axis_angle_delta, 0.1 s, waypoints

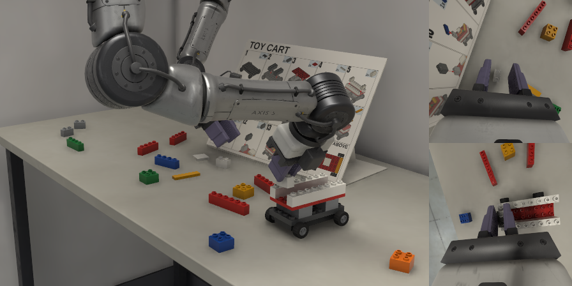R 288 -78 117, -42 41 -81, 70 72 0, 14. L 120 230 75, 62 -25 -74, -37 -93 0, 36. Base. Camera 404 -1137 488, -21 93 -29, 97 22 0

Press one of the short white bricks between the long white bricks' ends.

right position: 0.1 -0.1 0.0; rotation: -0.11 -0.26 -0.96 0.1; gripper: 0.0
left position: -0.1 0.1 -1.6; rotation: 0.16 -0.72 -0.67 0.2
base: 0.0 0.0 0.0
